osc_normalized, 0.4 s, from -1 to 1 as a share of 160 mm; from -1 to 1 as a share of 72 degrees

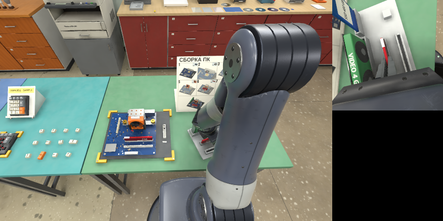R 360 -79 44, 17 -43 -89, -94 -35 -1, 6. Base. Head 0 52. Camera 16 153 688, 62 0 -79, 0 -100 0

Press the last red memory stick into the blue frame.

[-0.006, 0.002, 0.217, 0.000, 0.003, 0.000, 1.00, 0.000, 0.000, 0.000, 0.000, 0.000]
